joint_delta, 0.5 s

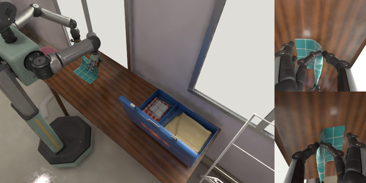R joints 89 10 -121 76 -61 10 -23, 548 -70 120, -7 0 -100, -100 -1 7, 0, tips 0 -11 145, 23 78 145, 0 6 147, -23 86 142. L joints 87 26 -116 81 -61 7 -33, 555 154 121, -6 -8 -99, 100 0 -6, 0, tips 0 14 144, 23 -78 145, 0 -2 146, -23 -77 145. Torso joints 854. Base. Camera -193 -1177 1452, 45 39 -80, 65 -76 0

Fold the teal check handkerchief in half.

R488484492457507511480500t500514493i500501499m500478488r500501499 L491484496461507509483500t500488495i500500500m500518490r500499500 B500500500
